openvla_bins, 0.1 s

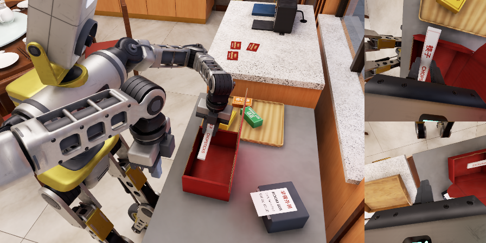R -58 111 599, 4 73 68, 28 -67 69, 0. L 96 33 953, -9 70 71, 96 26 -13, 25. Base. Camera 1600, -4 -73 -69

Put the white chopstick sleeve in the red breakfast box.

128 128 128 128 128 128 0 124 135 121 129 127 128 51 128 128 128
